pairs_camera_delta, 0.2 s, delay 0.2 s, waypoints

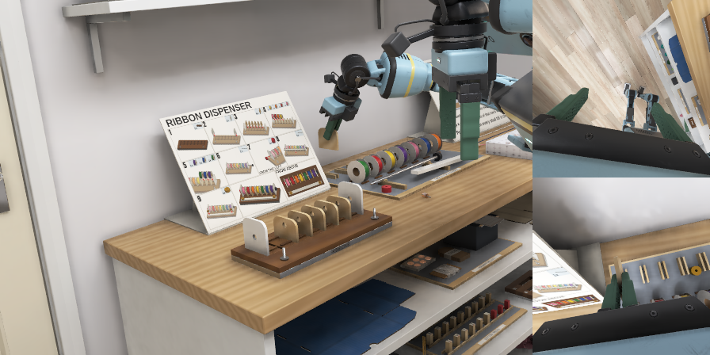R 179 -121 1767, -26 76 59, 73 -25 64, 5. L 255 -51 834, 8 96 28, 6 -28 96, 110. Base. Camera 523, -8 -96 -28

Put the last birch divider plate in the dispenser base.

R: position x=+4 y=-6 z=-17 rotation rx=+0.0 ry=+0.1 rz=-0.3 grip=-5 | base forward=+0 left=+0 turn_left=+0.0
